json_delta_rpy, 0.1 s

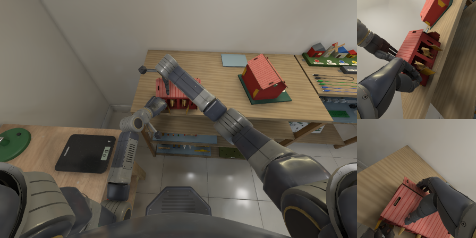R 647 53 976, 5 0 -100, 100 -1 5, 96, tips 15 -10 124, 21 101 125, 4 102 125, -13 99 122, -28 96 106. L 541 90 907, 53 0 -85, -64 65 -40, 0, tips 12 -43 123, 22 -47 123, 3 -55 126, -10 -43 56, -22 -42 51. Base. Head 0 58. Camera 100 0 1509, 53 0 -85, 0 -100 0

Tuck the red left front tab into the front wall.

{"right": {"grip": 0.85}, "left": {"thumb": {"thumb_x": -0.8, "thumb_y": 1.8, "thumb_z": 0.4}, "index": {"index_x": -0.5, "index_y": -1.5, "index_z": 0.3}, "middle": {"middle_x": -0.3, "middle_y": -1.5, "middle_z": 0.3}}}
